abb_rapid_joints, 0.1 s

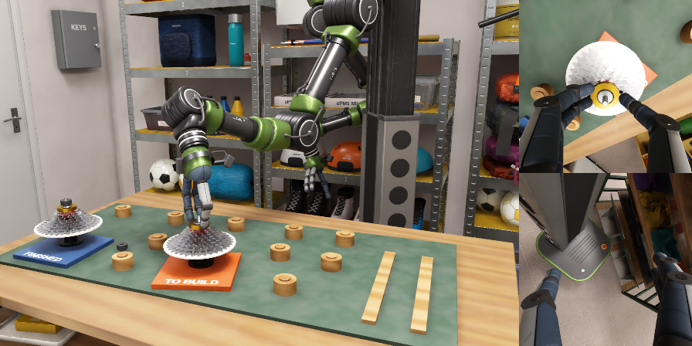R joints 2 -48 121 0 -99 -62, 91 -143 844, -4 57 -82, 63 65 42, 126, tips 0 -75 146, 12 74 147, -12 74 147. L joints 36 29 82 -38 -97 -115, 497 611 1024, 0 -1 -100, -36 93 -1, 36, tips 0 28 145, 12 -24 146, -12 -26 147. Torso joints 728. Base. Camera 427 1541 1352, -6 -97 -24, -100 7 -2
T_ROB_R: MoveAbsJ [2.1,-47.9,121.5,-0.2,-99.5,-61.8], vmax, fine, tool0;
T_ROB_R: g_MoveTo 126.1;
T_ROB_R: Set_thumb [0.0,-74.9,145.6];
T_ROB_R: Set_index [11.5,73.7,146.7];
T_ROB_R: Set_middle [-11.5,73.7,146.7];
T_ROB_L: MoveAbsJ [36.4,29.0,82.0,-38.3,-97.0,-114.9], vmax, fine, tool0;
T_ROB_L: g_MoveTo 35.8;
T_ROB_L: Set_thumb [0.0,28.1,145.1];
T_ROB_L: Set_index [11.5,-23.9,146.5];
T_ROB_L: Set_middle [-11.5,-25.7,146.9];
Set_torso [727.7];
Set_base [0.0,0.0,0.0];

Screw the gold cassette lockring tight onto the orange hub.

T_ROB_R: Set_index [11.5,73.6,146.8];
T_ROB_R: Set_middle [-11.5,73.6,146.8];
T_ROB_L: MoveAbsJ [36.0,34.2,73.2,-42.4,-110.4,-93.2], vmax, fine, tool0;
T_ROB_L: g_MoveTo 42.4;
T_ROB_L: Set_thumb [0.0,32.1,145.1];
T_ROB_L: Set_index [11.5,-28.0,146.5];
T_ROB_L: Set_middle [-11.5,-28.8,146.9];
Set_base [-0.1,0.1,0.0];
